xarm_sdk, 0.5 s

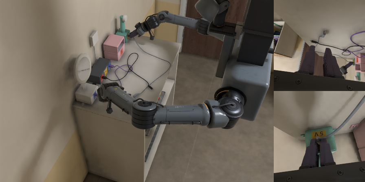R 747 -520 53, 75 -1 -67, 1 100 0, 10. L 558 66 106, -23 -71 -67, 95 -31 0, 22. Base. Camera 103 1122 1345, 24 -65 -73, -94 -34 -1
right.set_servo_cartesian([747.1, -520.2, 53.1, -179.7, 48.2, 179.9])
right.set_gripper_position(95)
left.set_servo_cartesian([557.5, 65.9, 106.4, -179.7, 48.1, 72.2])
left.set_gripper_position(200)
base.move(0.0, 0.0, 0.0)

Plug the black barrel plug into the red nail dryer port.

right.set_servo_cartesian([729.6, -519.5, 69.6, -179.7, 48.2, 180.2])
right.set_gripper_position(212)
left.set_servo_cartesian([557.1, 66.3, 106.2, -179.7, 48.1, 72.2])
base.move(-0.2, 0.0, 0.0)
